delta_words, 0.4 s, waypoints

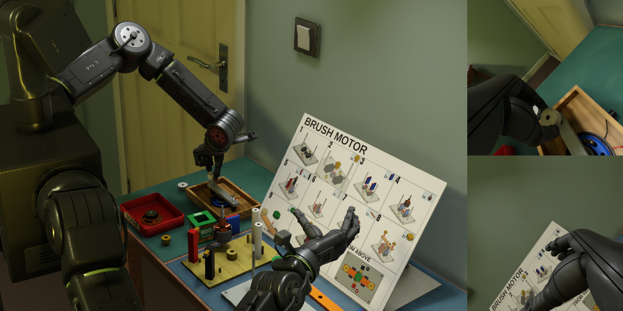R 167 634 1020, -2 -16 99, 100 -1 2, 81, tips 13 -10 103, 18 89 104, 3 90 105, -11 90 102, -24 88 86. L -52 814 1500, 0 100 0, 47 0 -88, 10, tips 12 -24 104, 12 -56 105, 6 -37 53, -9 -35 47, -18 -35 43. Base. Camera 884, 0 45 89, 100 0 0

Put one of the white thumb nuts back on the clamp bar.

R right 0 tipaway 0 L down 9 close 10t502481494i504519493m500500500r500500500l500500500 B500500500
